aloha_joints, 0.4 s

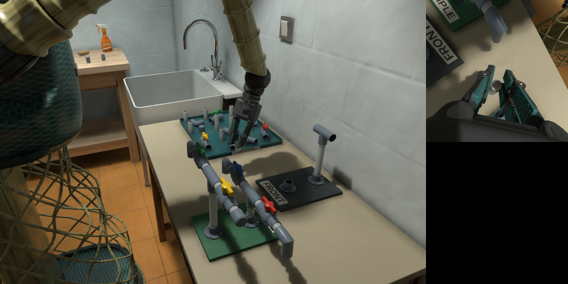R joints 121 4 13 98 -23 -49 -16, 677 -170 136, -36 -10 -93, -61 78 15, 21. Torso joints 752. Base. Camera 278 -1031 653, 30 82 -48, 94 -35 -2
[2.119, 0.077, 0.222, 1.703, -0.395, -0.863, -0.273, 0.18, 0.752, 0.000, 0.000, 0.000]

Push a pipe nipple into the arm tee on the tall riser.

[2.165, 0.296, 0.224, 1.746, -0.539, -0.706, -0.508, 0.00, 0.753, 0.000, 0.000, 0.000]
